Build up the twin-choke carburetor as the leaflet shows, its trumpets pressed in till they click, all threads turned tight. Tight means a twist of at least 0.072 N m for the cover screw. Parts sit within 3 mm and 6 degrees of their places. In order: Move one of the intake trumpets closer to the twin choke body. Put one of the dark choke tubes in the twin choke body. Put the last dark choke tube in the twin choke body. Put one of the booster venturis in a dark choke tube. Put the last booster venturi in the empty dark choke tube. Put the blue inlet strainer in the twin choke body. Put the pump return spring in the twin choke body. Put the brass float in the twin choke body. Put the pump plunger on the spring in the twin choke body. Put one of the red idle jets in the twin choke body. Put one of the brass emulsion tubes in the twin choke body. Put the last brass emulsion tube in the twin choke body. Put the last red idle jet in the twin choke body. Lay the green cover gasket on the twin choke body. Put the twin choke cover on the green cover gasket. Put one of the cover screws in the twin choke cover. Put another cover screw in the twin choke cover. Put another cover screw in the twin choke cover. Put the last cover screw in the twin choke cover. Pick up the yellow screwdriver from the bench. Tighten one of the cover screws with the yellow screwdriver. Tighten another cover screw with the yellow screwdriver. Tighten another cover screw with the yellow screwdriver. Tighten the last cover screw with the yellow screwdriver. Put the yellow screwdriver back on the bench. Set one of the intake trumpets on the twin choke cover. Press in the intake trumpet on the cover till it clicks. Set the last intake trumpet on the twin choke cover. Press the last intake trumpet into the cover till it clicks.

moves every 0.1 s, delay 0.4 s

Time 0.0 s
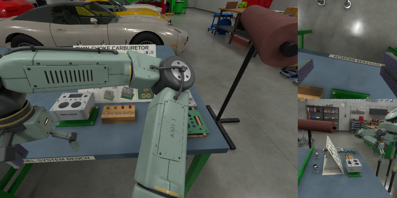C539 R434584294500600500403500474120e515544327 E485539

hold
B501501500
B503505499
B506510498
B509515497
B512520497
B515524496
B518528495
B520532495
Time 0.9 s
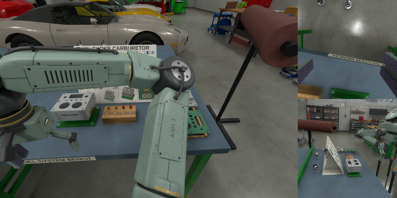C539 R433584294500600500403500474120e514544327 E485539

B521535494
B523537494
B525540493
B526542493
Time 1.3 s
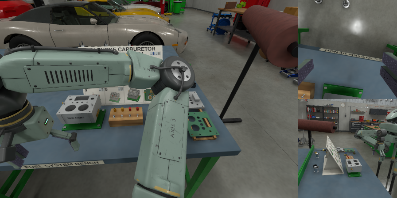C539 R433584294500600500403500474120e513544327 E485539

B527543492
B527543493
B527544493
B527544493
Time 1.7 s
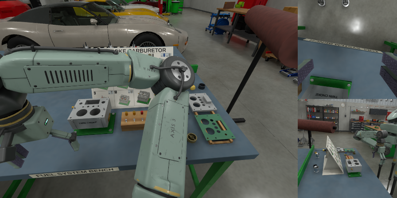C539 R433584294500600500403500474120e513544328 E485539

B526542492
B525539493
B524538493
B522535494
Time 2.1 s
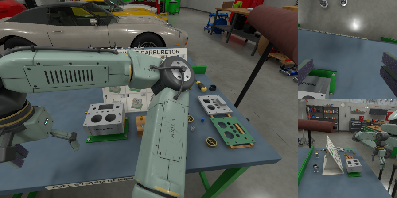C539 R434584294500600500403500474120e513544328 E485539

B519532495
B517529495
B514524496
B512519497
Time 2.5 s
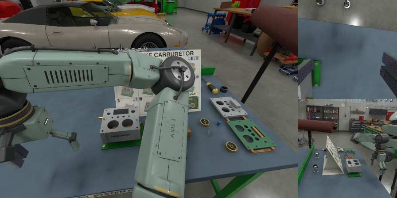C539 R434584294500600500403500474120e514544327 E485539

B509514498
B507510498
B503505499
hold
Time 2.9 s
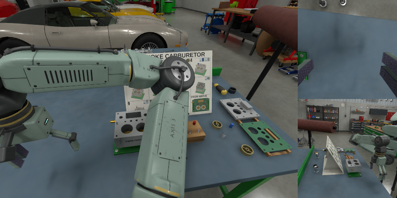C539 R434584294500600500403500474120e515544327 E485539

hold
hold
hold
R504494504500495500500
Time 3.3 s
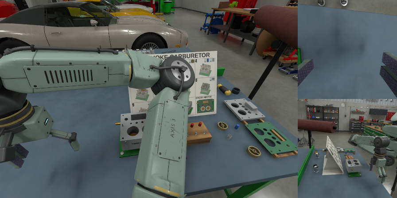C539 R434584294500600500403500474120e515544327 E485539

R510488510500488500500
R518485519500480500500e518507498
R526485527500473500500e528506494
R532484533500467500500e536504489
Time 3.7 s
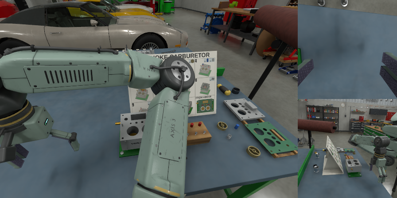C539 R434583294500600500404500473120e515544327 E485539

R535484536500465500500e538500484
R537484538500463499500e538496480
R536484537501463499500e534494479
R537484538501462500500e531493478
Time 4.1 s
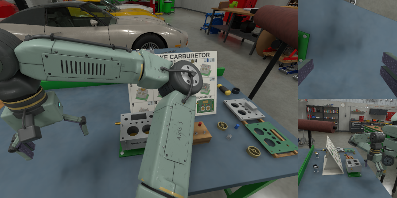C539 R442577304499600500418499443120e526548325 E485539

R536484537500463500500e526492479
R536484538501463499500e522490479
R537484539501462499500e518488479
R537484538501463499500e514490483
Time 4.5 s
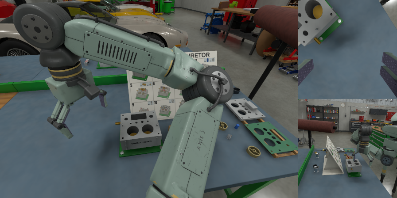C539 R458570320499600500459499409120e542546316 E485539

R536484538501463500500e510490485
R537483539501462500500e507485484
R536484538501463500500e503482485
R536484539501463499500e499481487
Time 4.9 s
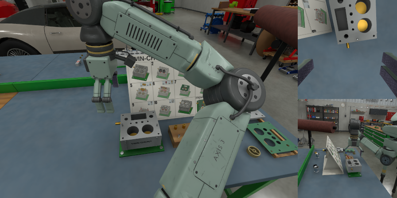C539 R474563336500600499513499401120e550543308 E485539

R536485538501463499500e495482491
R536484538501463500500e491482494
R536483539502464500500e488483497
R536484539507469498500e491490499
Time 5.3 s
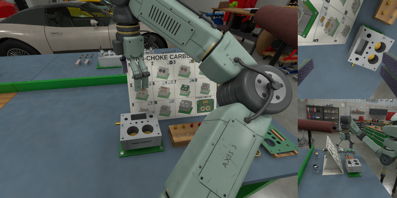C539 R489556352499600499563500423120e551536303 E485539

R536484540514475495500e498496498
R535485540523487493500e511499488
R533485538530496493500e523506482
R529486533530499494500e527515484
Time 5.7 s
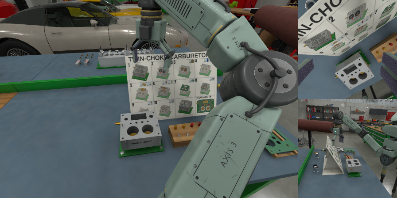C539 R505549369499600500594500465120e548530302 E485539

R524489528526500495500e524516487
R516494521519500496500e518516493
R510497513513500497500e513518499
R505499507507500499500e507513501
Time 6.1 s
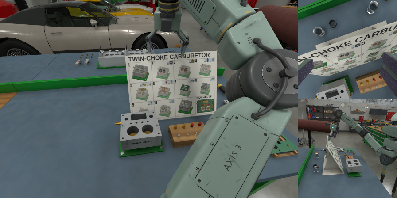C539 R518544383505596528598500482120e552531298 E485539

Re502505501
hold
hold
hold
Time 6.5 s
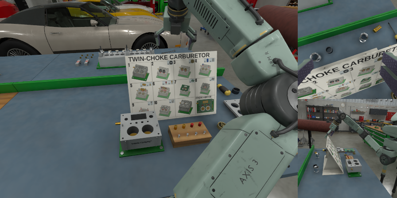C539 R526540392510583555598500482120e560540295 E485539

B500502500
B501506500
B502512500
B503517500
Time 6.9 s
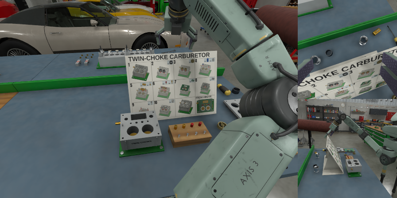C539 R526540393510583556598500482120e560540295 E485539

B504521500
B505525500
B505529500
B506533499
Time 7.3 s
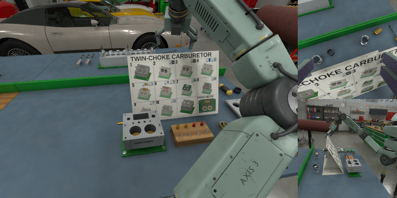C539 R526540393510583556598500482120e561540295 E485539

B507536499
B507538500
B507539500
B507542500
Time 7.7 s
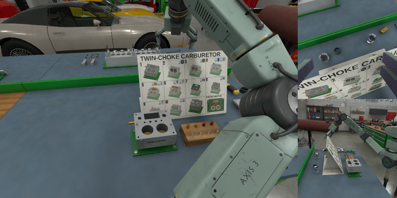C539 R526540393510583556598500482120e562540295 E485539

B508543500
B508544500
B508544499
B508544499
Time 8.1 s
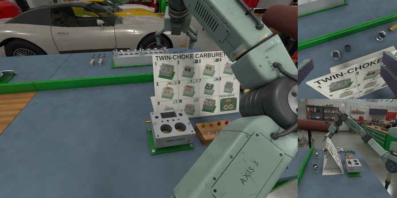C539 R526540393510583556598500482120e561540295 E485539

B508543500
B508541500
B507538500
B506537500
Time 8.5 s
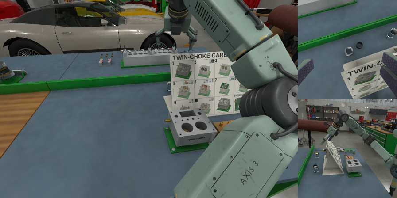C539 R526540393510583556598500482120e561540295 E485539

B506534500
B506530499
B505527499
B504523500
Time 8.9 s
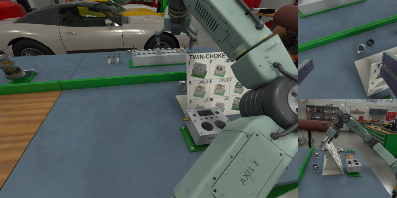C539 R526540393510583556598500482120e561540295 E485539

B503518500
B503514500
B502509500
B501504500
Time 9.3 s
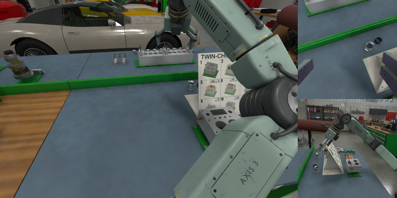C539 R526540393510583556598500482120e561540295 E485539

hold
hold
hold
hold
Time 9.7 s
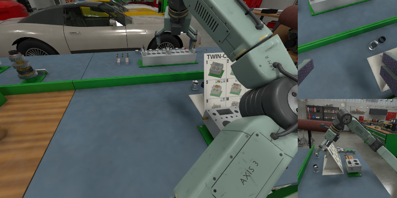C539 R526540393510583556598500482120e561540295 E485539

R505506504501507500460
R511514510502514499460
R517524517503519499460
R521532521504523498460
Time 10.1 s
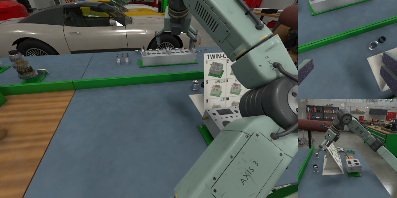C539 R526540393510583556598500482120e561540295 E485539

R525537524504526498460e494506512
R527539525504527497460e490506516
R531541525504529497466e487510521
R533542523504529496500e485513524
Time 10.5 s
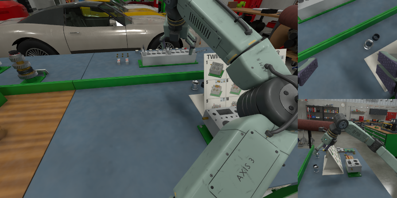C539 R533550399526580554590500457101e560542298 E485539

R534541518504529496500
R535540515503528496500
R536539513502524496500
R535538511502518496500
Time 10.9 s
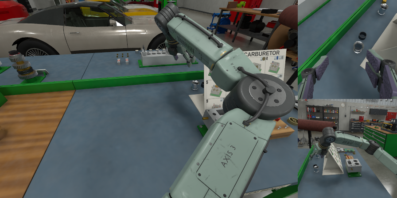C539 R546567410550576542565500424064e554546306 E485539

R531534509501511498500
R525527507
R518520505
R510514503
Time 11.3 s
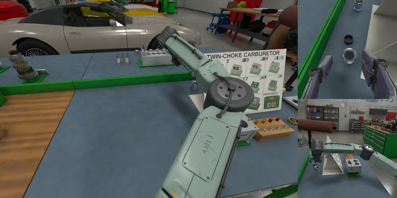C539 R561584415565572524534500406058e548555316 E485539

R505507502
hold
hold
hold
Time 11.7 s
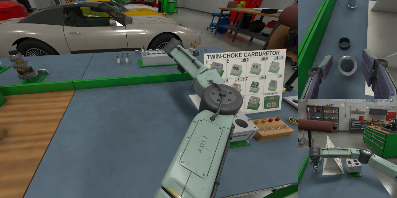C539 R569593418566572522531500405058e548560317 E485539

R500504500e501498498
R501508499
R502511499
R501513500
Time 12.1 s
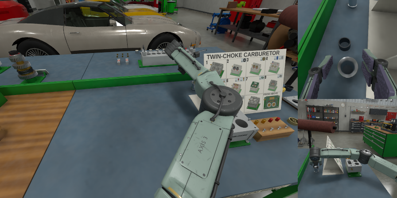C539 R569594418566571522531500405058e548561317 E485539

R500511500
R499507500
R500504500
hold
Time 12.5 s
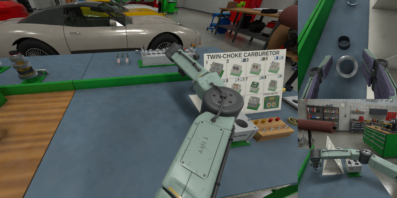C539 R570598418566571522531500405058e549561317 E485539

hold
R500500500500500500481
hold
hold
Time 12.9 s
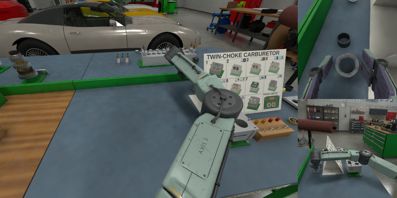C539 R570601418567571522531500405058e550563317 E485539

hold
hold
hold
hold
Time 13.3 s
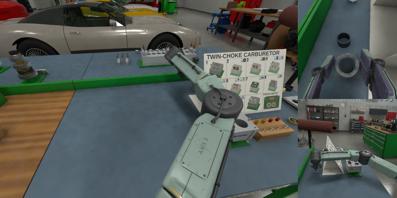C539 R570601418567571522531500405046e550563317 E485539

R500500500500500500490
hold
hold
hold
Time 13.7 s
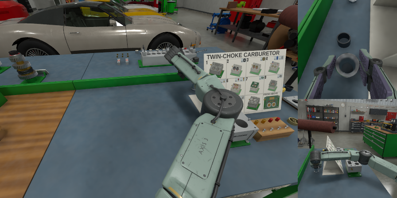C539 R570601418567571522531500405046e550563317 E485539

hold
R494493498
R487488496
R474487492
R463491487
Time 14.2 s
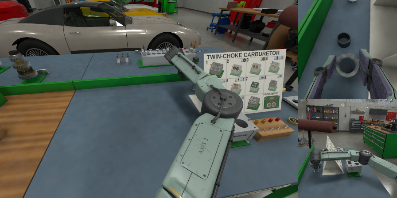C539 R570601418567571522531500405045e550563317 E485539

R458494481500498500500e503491495
R462497475500496500500e509490490
R478498465499494500500
R494499456499493500500
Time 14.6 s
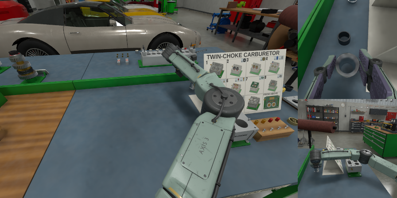C539 R562597415566571522531500405045e550561316 E485539

R508500450499492501500
R513501449499492501500e538496451
R506502450499492501500e531496454
R495502453499492500500
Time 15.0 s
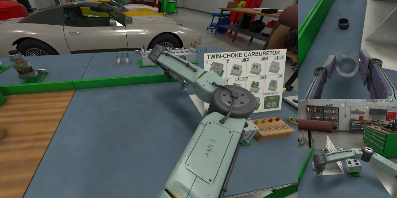C539 R549595405566570526537500407045e554557311 E485539

R487502464499494500500
R484502473499495500500
R482502479499496500500
R482502480499496500500
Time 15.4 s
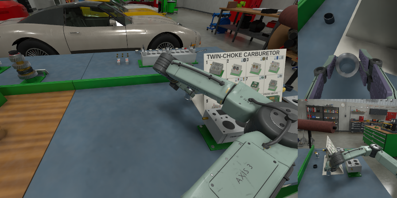C539 R552595384561571535549501413045e570556292 E485539

R479503479500495501500
R479504479500495501500e500490492
R483507483500496500500e498484492
R489507490499498500500e497486496
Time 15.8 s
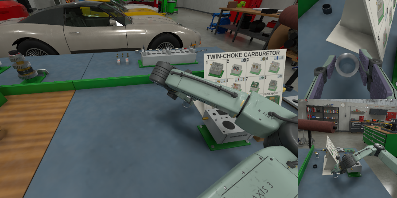C539 R545596370558571540556500417045e575556284 E485539

R495505495
hold
hold
hold
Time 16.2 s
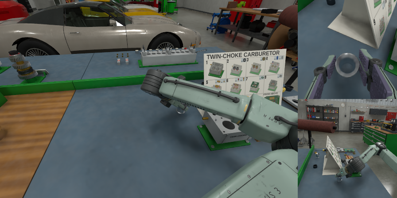C539 R537598362556571544562500421045e575551281 E485539

R500502501
R500503501
R500504500
R500504500
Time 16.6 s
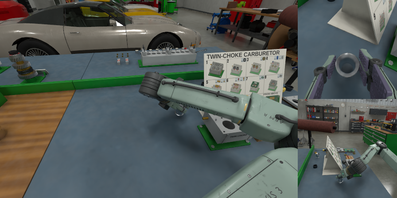C539 R536599362555571543562500421045e574551281 E485539

hold
hold
hold
R500500499500500500513
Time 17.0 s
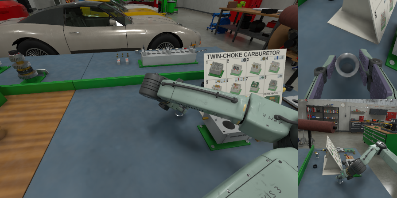C539 R536600362555571543562500421045e574551281 E485539

hold
R500500500
hold
hold
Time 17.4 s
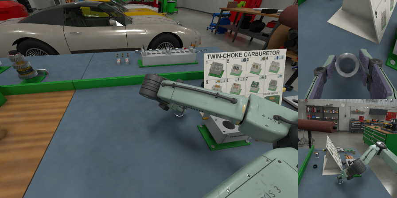C539 R536600362555571543562500421047e575552281 E485539

hold
R500496500
R500488500
R501484506500501500494
R502486517501502499500
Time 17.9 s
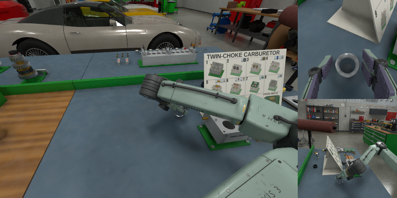C539 R536600362555571543562500421059e575552281 E485539

R503492531502504498500
R505499542503506496500e482496531
R506504549503507495500
R506507551503508495500
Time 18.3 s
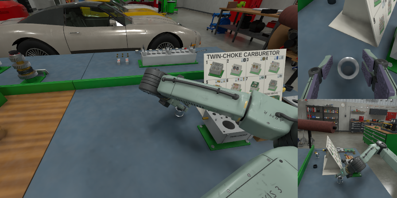C539 R537595365556571543561500421053e573550283 E485539

R506508553503508496500
R507508554503508496500
R512508551503508495500
R519507548503507495500e472510530
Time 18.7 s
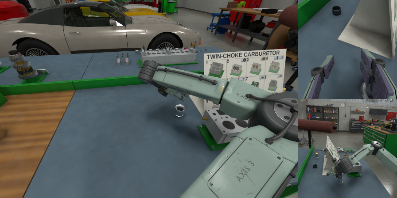C539 R539596384564566539552499415053e564550298 E485539

R529505543503507495500e477510523
R540503534503507494500e484510516
R548502526503507495500
R552501520503504497500
